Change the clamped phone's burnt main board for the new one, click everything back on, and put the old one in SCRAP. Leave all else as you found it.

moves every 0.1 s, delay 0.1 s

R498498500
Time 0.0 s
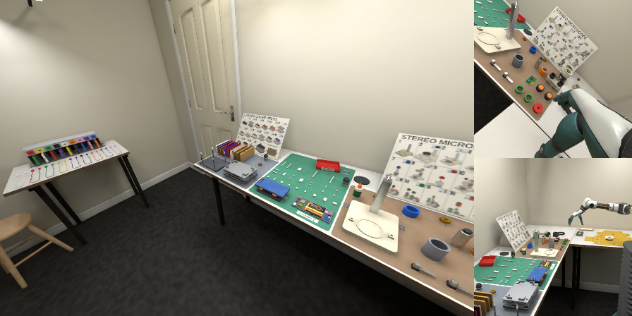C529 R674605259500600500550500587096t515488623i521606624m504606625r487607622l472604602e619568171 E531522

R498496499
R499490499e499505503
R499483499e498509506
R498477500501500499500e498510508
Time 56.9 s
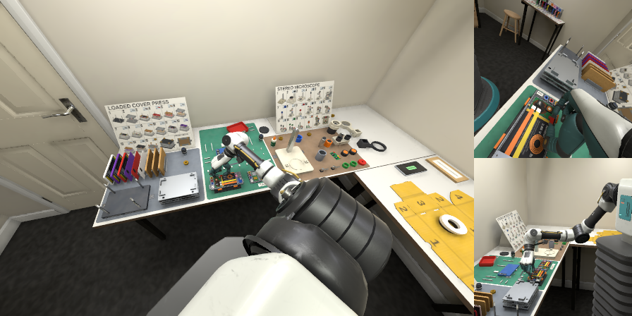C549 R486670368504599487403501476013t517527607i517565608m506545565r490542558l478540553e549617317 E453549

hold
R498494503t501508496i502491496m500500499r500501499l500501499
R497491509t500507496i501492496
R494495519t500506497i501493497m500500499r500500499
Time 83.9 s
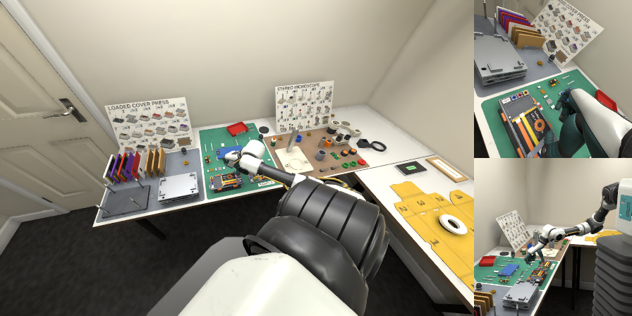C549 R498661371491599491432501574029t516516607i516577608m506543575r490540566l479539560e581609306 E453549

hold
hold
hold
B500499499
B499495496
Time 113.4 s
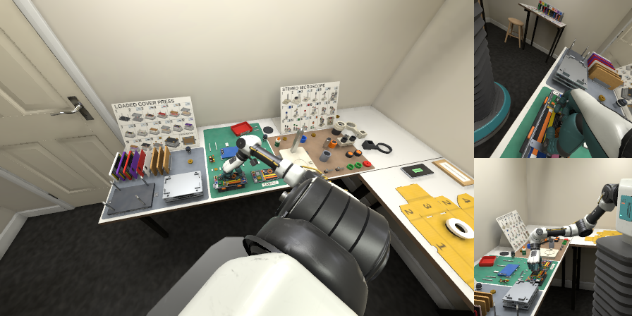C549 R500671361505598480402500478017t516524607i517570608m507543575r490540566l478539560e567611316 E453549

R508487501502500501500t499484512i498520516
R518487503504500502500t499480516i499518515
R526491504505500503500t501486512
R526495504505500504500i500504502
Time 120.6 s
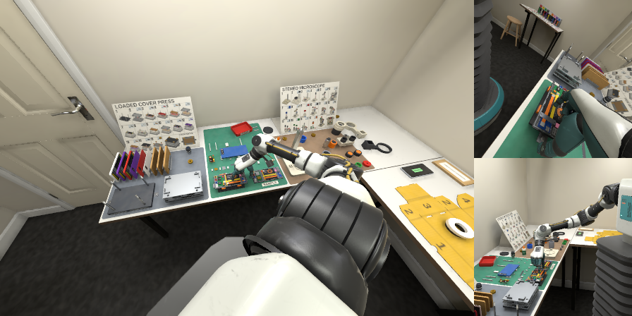C549 R512670366496599488403493478053t515500624i515593625m507543575r490540566l478539560e581597319 E453549

R499494499
R499492499
R499491498i501502499
R499492499i501505499
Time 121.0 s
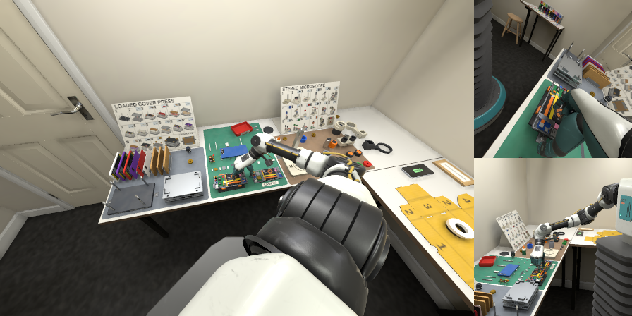C549 R512668365499599489403496478050t515500624i514588626m507543575r490540566l478539560e582596319 E453549

hold
Ri500503500
hold
hold
hold
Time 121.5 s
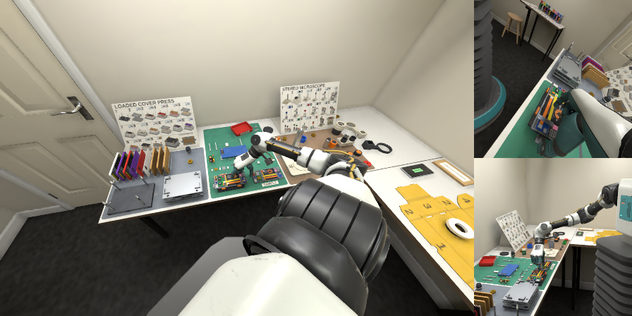C549 R512666365499599489402497478053t515500624i515593625m507543575r490540566l478539560e583594320 E453549

R498499499t500506497i500492493
R496499499499500500500t500512490i500488487
R495500499t500513483i501488483
R496500498499500499500t501510486i502490489
R496500499t501510492i502490495
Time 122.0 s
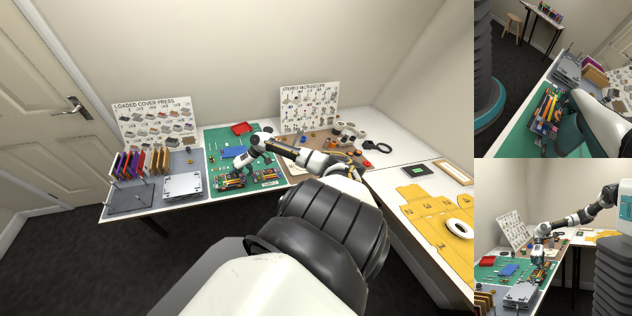C549 R511667365499599488402496478034t516513614i515580612m507543575r490540566l478539560e582596319 E453549

R496500499t499502500i500499500m500500499r500500499
R496500499499500499500t501515496i502488495m500500497r500500497l501500498
R496500498t500503499i500497500m499500500r499500500l501500500
R496500499t501501499m500500501r500500501
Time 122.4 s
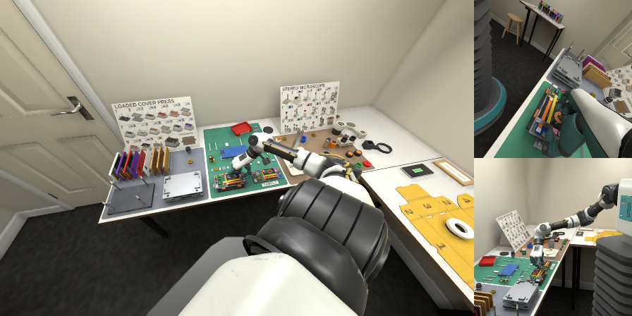C549 R510667365500599487402497478020t516522607i517571607m507543573r490540565l479539559e580598319 E453549

R496500499t500497501i499502502l500500501
R496500499499500500500t501508497i502490496m500500498r500500499l500500499
R496500499499500499500t500501500i500501500m500501500r500500501l500499500
R496500499499500499500t500498501m500500501r500500501l500500501
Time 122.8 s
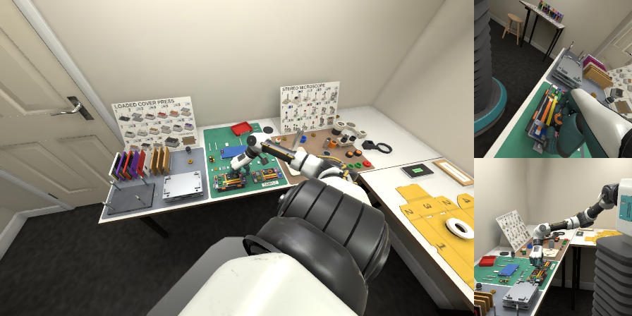C549 R509668365501599486402498478013t517526606i518566607m506543574r490540566l479539559e578600318 E453549

R495500499i499506502r500500501l500500501
R495500499
R496500499499500499500
R496499499
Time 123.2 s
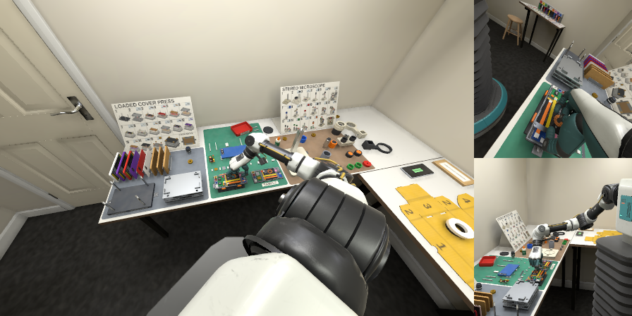C549 R507668365501599485402498478017t517525607i517569608m506543574r490540567l478539560e576603318 E453549

R496499498
R496500499
R496500499499500499500
R496500499
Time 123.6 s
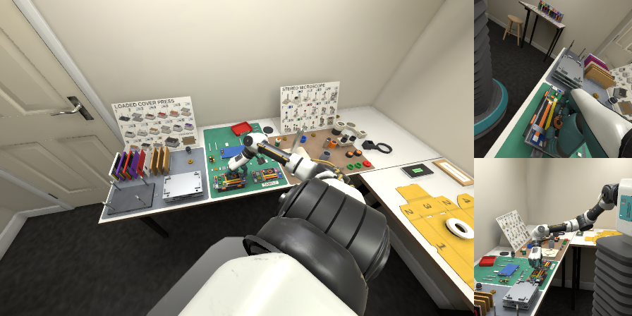C549 R506669364502599484402499478017t517524607i517569608m506543574r490540567l478539560e574604318 E453549

R496500498
R496500499
R496500499499500499500
R496500499
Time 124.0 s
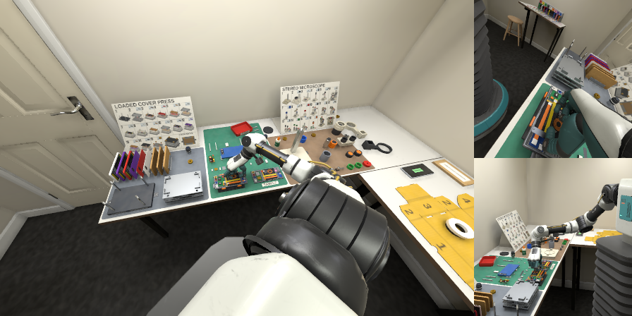C549 R504669364503599483402499478017t517524607i517569608m506543574r490540567l478539560e572606317 E453549

R496500499
R496499499
R496499499499500500500
R496500499
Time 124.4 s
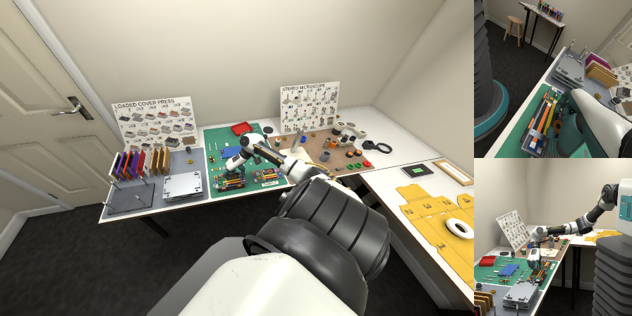C549 R503670364504598482402500478017t517524607i517569608m506543574r490540567l478539560e570608317 E453549

R496500499499500499500
R496500498
R495499498499499499500
R496500499
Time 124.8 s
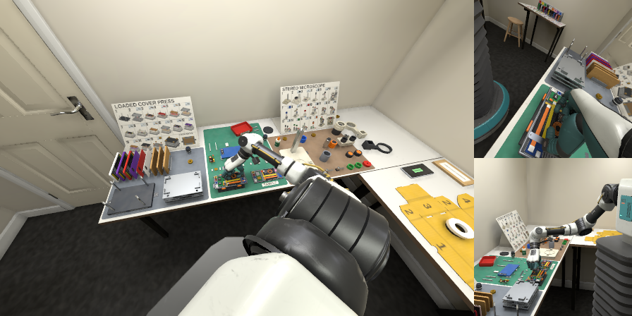C549 R502670364504598481402500478017t517524607i517569608m506543574r490540567l478539560e568609317 E453549

R496500499
hold
hold
hold
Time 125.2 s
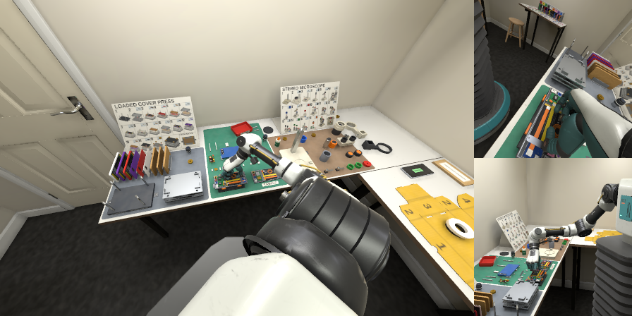C549 R501671363505598480403500477017t517524607i517569608m506543574r490540567l478539560e566611317 E453549

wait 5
R498502497
R497505494
R497506494
R499505497
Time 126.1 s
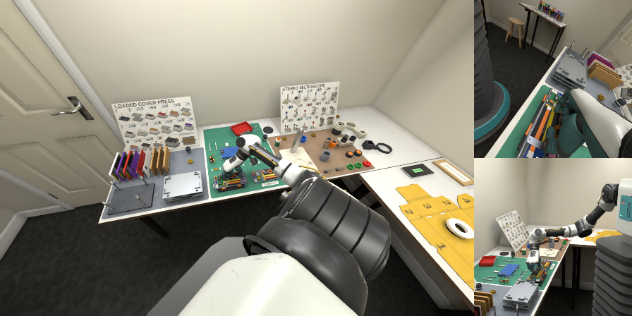C549 R500672363505598480403500477017t517524607i517569608m506543574r490540567l478539560e565612316 E453549

R499504499
R500503499
R500504499
R500505499
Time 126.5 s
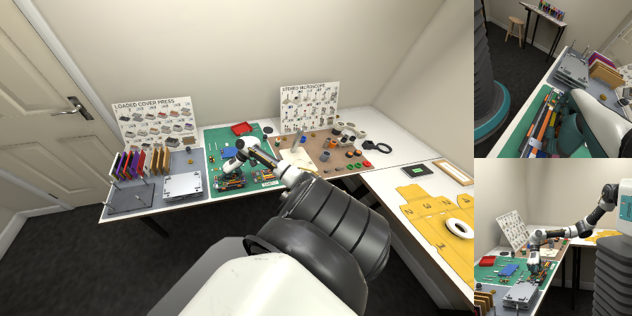C549 R500673362505598480403501477017t517524606i517569607m506543574r490540567l478539560e564613316 E453549

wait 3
R499505499i499500501
R499506499
R500507499t499500502i499500502
R500508499499501500500
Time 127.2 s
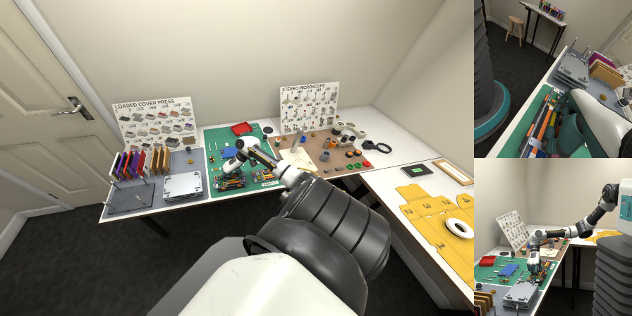C549 R500673363505598481403501477017t518524606i517569607m506543574r490540567l478539560e564613316 E453549

Rt498500502
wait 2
R500509499t498500502
R500510499
hold
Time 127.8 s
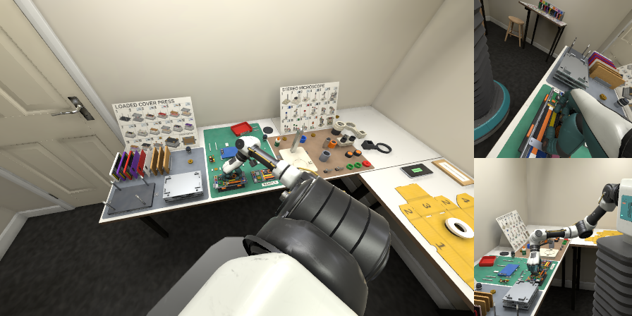C549 R500673363505598481403501478017t517524606i517569607m506543574r490540567l478539560e564613317 E453549

R500511499t498500503i499501503
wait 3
R501513499i499502503
R501514499t497501503
Ri499503503
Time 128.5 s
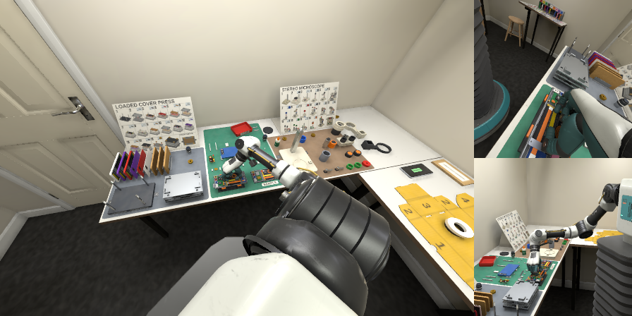C549 R499673364505598481403501478017t518524606i517569607m506543574r490540567l478539560e563613317 E453549

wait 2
R501511499
R501507499
R500501499i498504503
R500496499
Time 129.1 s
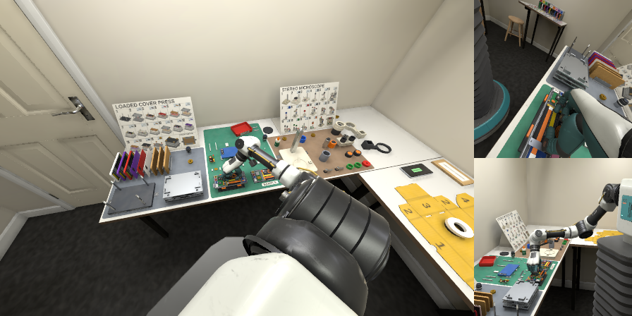C549 R500673364505598481403501478017t517524607i517569608m506543574r490540567l478539560e563613317 E453549

R499493499t497500502
R499492498
Rt501500498i500499498
R500496498t503500498i501497498
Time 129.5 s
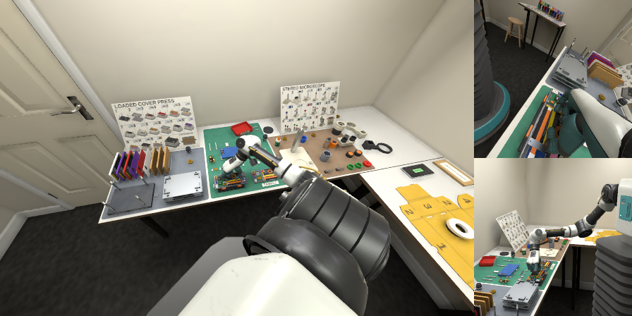C549 R500671362505598480402500478018t514525609i516573610m506543574r490540567l478539560e566611316 E453549

Rt502499498
Ri500499499
hold
hold
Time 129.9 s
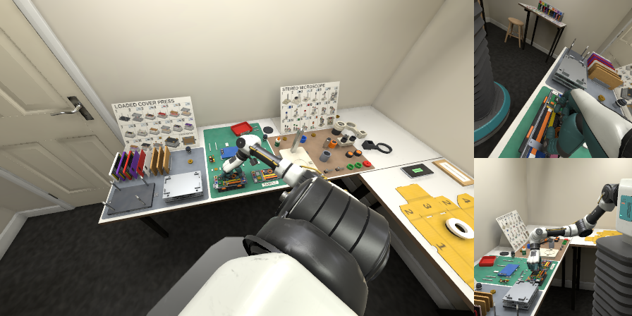C549 R500671362505598480402500478017t516524607i517570608m506543574r490540567l478539560e566611316 E453549

R502492500501500500500t499489503i498511504
R507487501502500501500t499485512i498520516
R518487503504500502500t499481516i499517516
R527491504505500503500t500487512
R527494505505500504500i501504502
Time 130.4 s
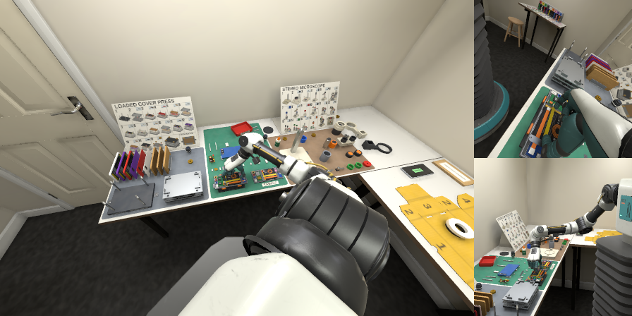C549 R503667363504598482402500478042t516509619i515589623m506543574r490540567l478539560e572606317 E453549

R521496504504500503500t500497502i500503501
R512497502503500502500t501498501
R507498501502500501500t499498500
Rt499499500
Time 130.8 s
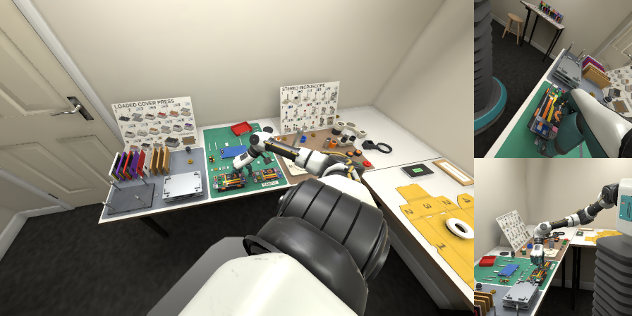C549 R511666365500599488403497478052t516501625i515593626m506543574r490540567l478539560e582595320 E453549

hold
hold
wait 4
R499500499
R499502499
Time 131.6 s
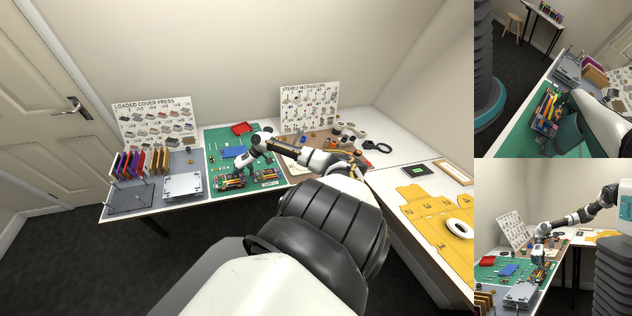C549 R513666365499599489403497478053t515500625i515593626m506543574r490540567l478539560e583594320 E453549

R500503499
R500503499
R500503499
R499503499
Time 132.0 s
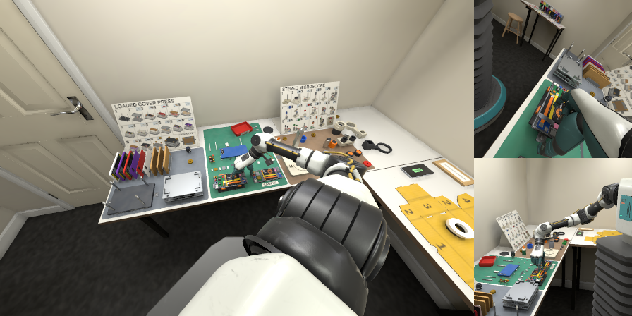C549 R513668365499599489403497478053t515500625i515593626m506543574r490540567l478539560e582595319 E453549

R499502499
R499502499
hold
hold
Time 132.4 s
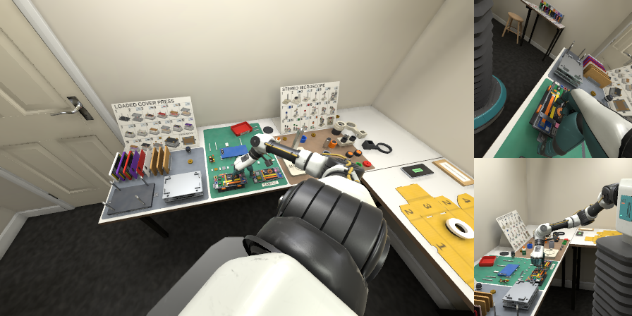C549 R512669365499599489403497478053t515500625i515593626m506543574r490540567l478539560e581597319 E453549

R500499499500501500500
hold
hold
hold
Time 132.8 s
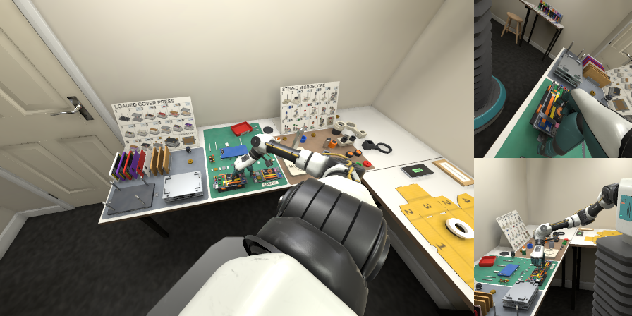C549 R513669365499599489402496479053t515500625i515594626m506543574r490540567l478539560e582596319 E453549

R498499499
Ri500500499
R498499499i500500499
hold
hold
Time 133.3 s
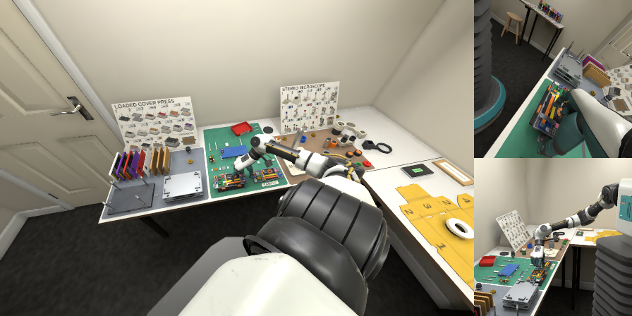C549 R512669365499599489402496479053t515500625i515593625m506543574r490540567l478539560e582597318 E453549

hold
R499501499
R500502499
R500504499
R501505500i500501501
hold
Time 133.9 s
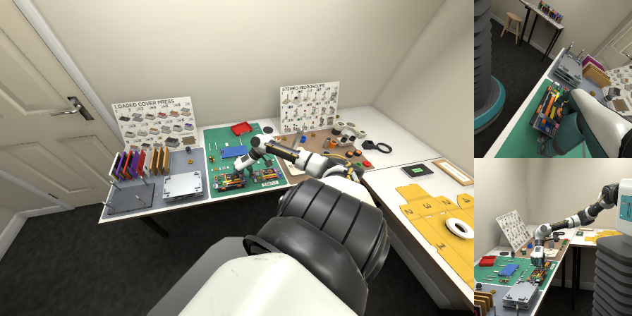C549 R512669365498599489402495479053t515500625i515593625m506543574r490540567l478539560e581597319 E453549

hold
hold
R499505499
hold
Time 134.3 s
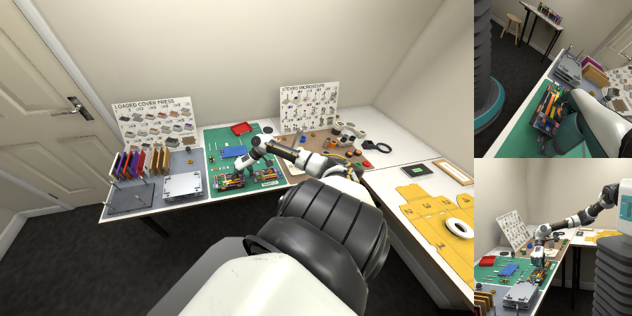C549 R512669366497599489403494478053t515500625i515593626m506543574r490540567l478539560e581597319 E453549

hold
R500507499
R501508499i499501500
R501509499
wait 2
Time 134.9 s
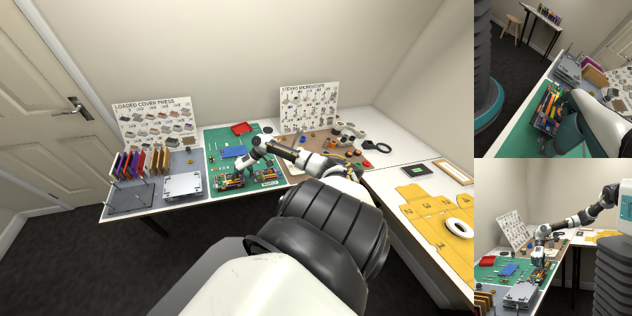C549 R512670366496599489403493478053t515500625i515594626m506543574r490540567l478539560e581597320 E453549

R500510499
R500512499i499500500
hold
hold
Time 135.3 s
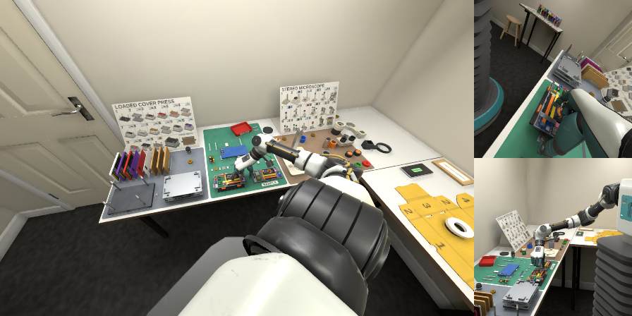C549 R512670367495599488403492478053t515500625i515594625m506543574r490540567l478539560e580598320 E453549

Ri499499500
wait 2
R501511499
hold
R501512499
R501514499
R501515499
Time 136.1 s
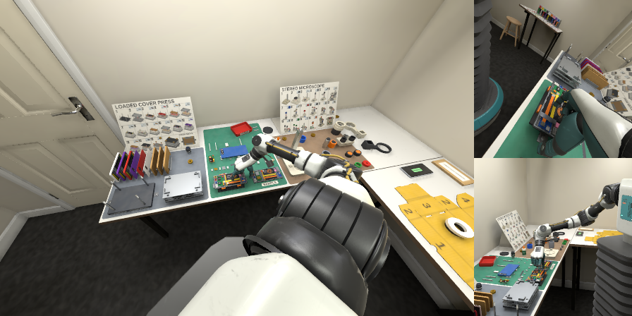C549 R512670367494599488403491478053t515500625i515594625m506543574r490540567l478539560e580598320 E453549

hold
hold
hold
R501511499i498498501
R500508498
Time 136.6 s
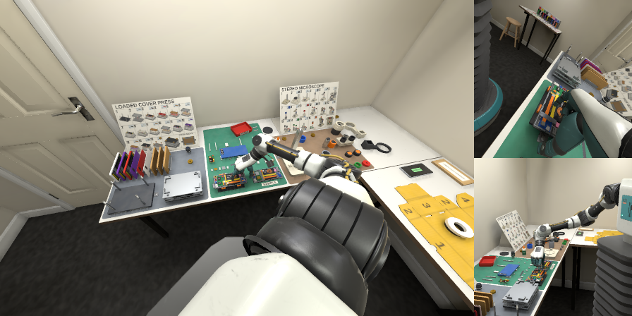C549 R512670367493599488403490478054t515500625i516594625m506543574r490540567l478539560e579598320 E453549

R499505498
R499502498
R499499499
R499496499
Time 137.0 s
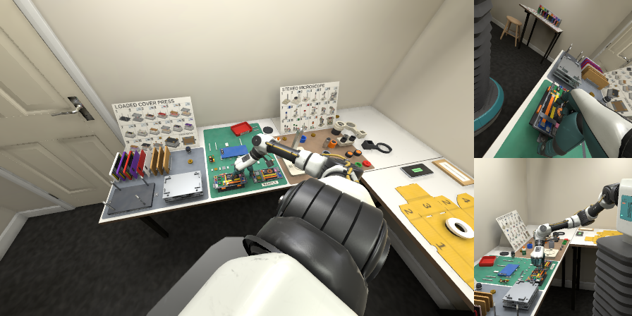C549 R512670366495599488403493478053t515500625i515593626m506543574r490540567l478539560e581597319 E453549

R498494499
R498492499
R498491499i501501500
R499492499
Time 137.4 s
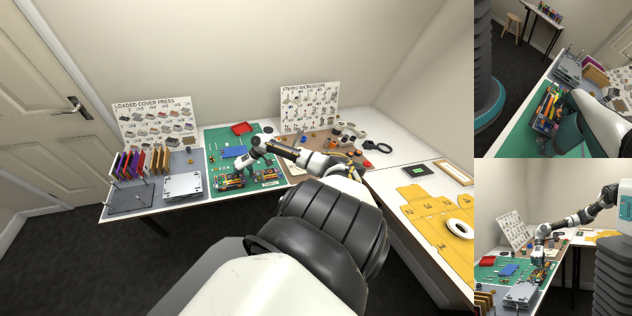C549 R512668365498599489402496479053t515500625i514592626m506543574r490540567l478539560e582596319 E453549

hold
hold
hold
R498499499t500503500i500497499
R497499499t501508495i501490489
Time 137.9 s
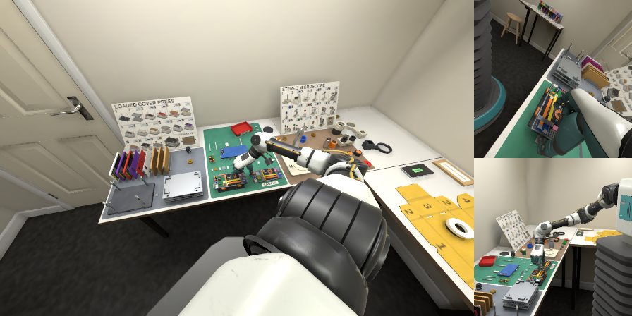C549 R512666365499599489402496479053t515500625i515593626m506543574r490540567l478539560e583594320 E453549

R496499499499500499500t500511488i500490487
R495500499t501512483i501490484
R495501499t500509487i501490491
R496500499t501512493i502490496
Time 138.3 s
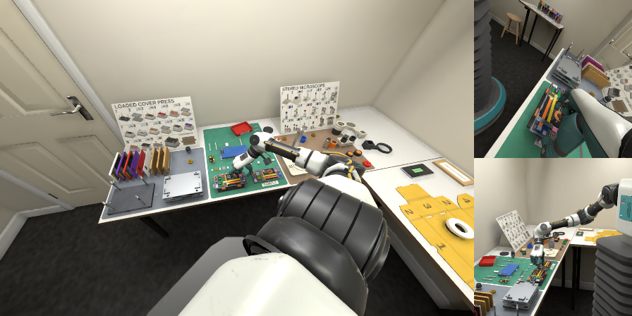C549 R511667365500599488402497479034t516513613i515580612m506543574r490540567l478539560e581596319 E453549

R496500499499500499500t500507498i501494498m500500499r500500499l500500499
R496500499i501497500m500501500
R496500499i500499500m500501500
R496500499499500500500t501500500m500500501
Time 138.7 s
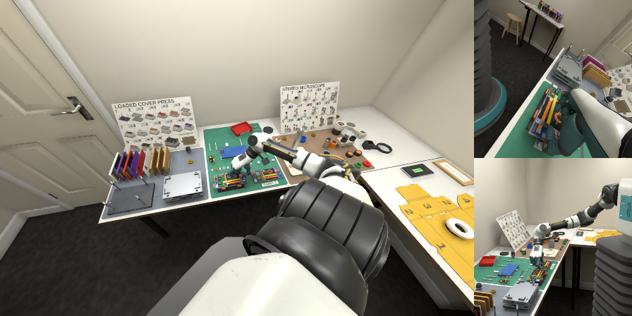C549 R509667365500599487402498479019t516523607i517570607m506544574r490540566l478539559e579599319 E453549

R496500498t501501500i500499500
R496500499499499499500t501511496i502488495m500500498r500500499l501501499
R496500499t500501499i500499500m500500499r500500501l501500500
R495500499t500498500i499503501r500500501
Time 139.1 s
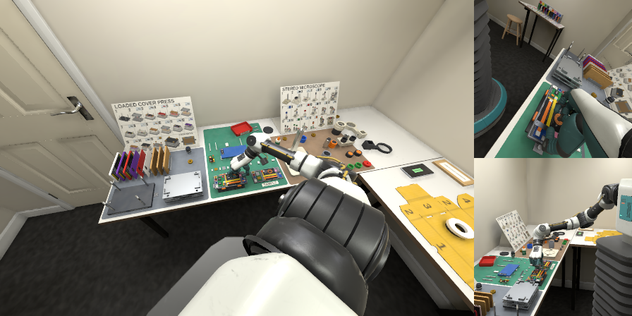C549 R508668365501599486402498478014t517526606i518566606m506544574r490540565l478539559e578601318 E453549

R496500499m500500501l500500501
R496499499499500499500t500498501
R496499498
R495500498
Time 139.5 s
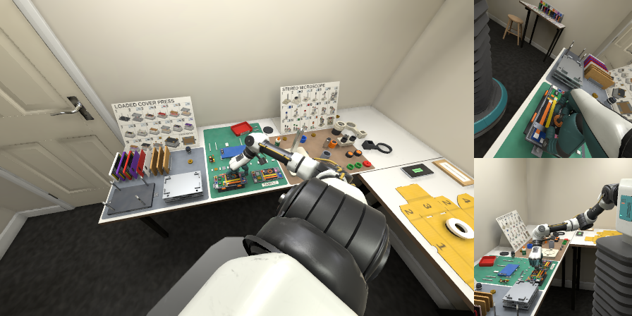C549 R507668365502599485402498478017t517524606i517569607m506544574r490540566l479539560e576603318 E453549

R496500499
R496500499499500499500
R496500499
R496500499
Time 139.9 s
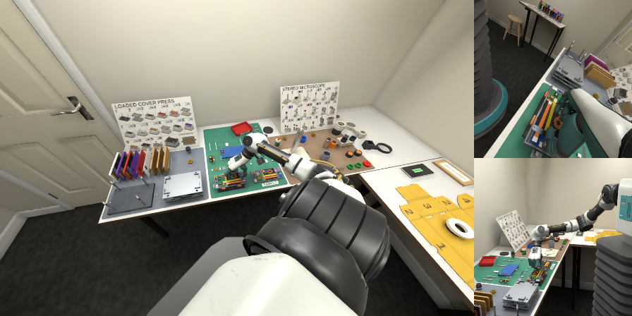C549 R505669364502599484402499478017t517524606i517569607m506544574r490540566l479539560e574605318 E453549

R496500499499500500500
R496500499
R496500499499500499500
R496499499
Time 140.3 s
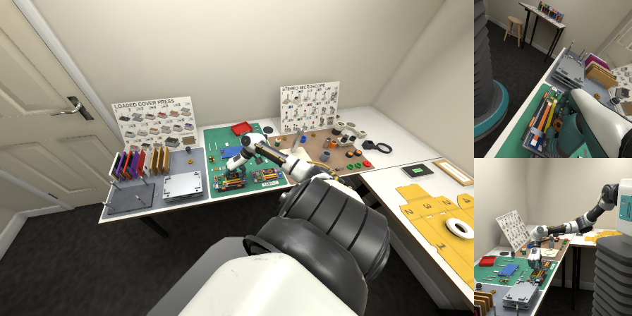C549 R504669364503598483402499478017t517524606i517569607m506544574r490540566l479539560e571607317 E453549

R496499499
R496500499499500499500
R496500499
R496500499
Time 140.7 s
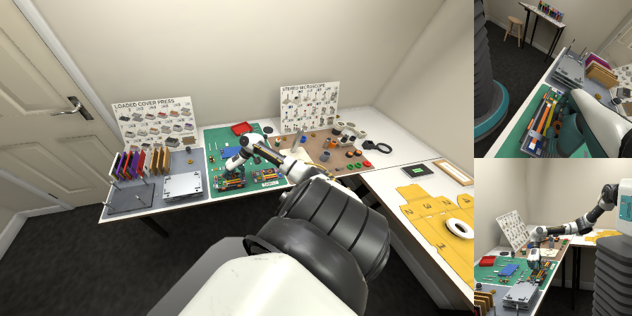C549 R503670364504598482402500478017t517524606i517569607m506544574r490540566l479539560e569608317 E453549

R496500498
R496500498499500499500
R496499499
R496499499
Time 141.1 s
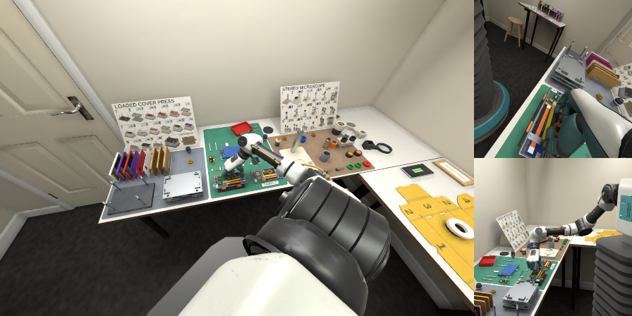C549 R501670364505598481402500478017t517524606i517569607m506544574r490540566l479539560e567610317 E453549

hold
hold
hold
hold
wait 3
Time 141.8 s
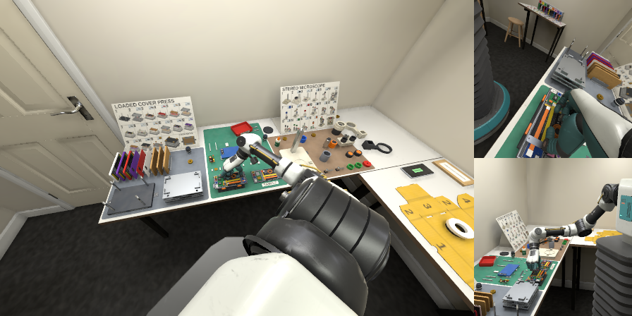C549 R501670363505598480402501478017t517524606i517569607m506544574r490540566l479539560e566611317 E453549

hold
R510499498499500502500
R520499496499501504500
R528499495499501505500
R529500495499501505500
R522502496
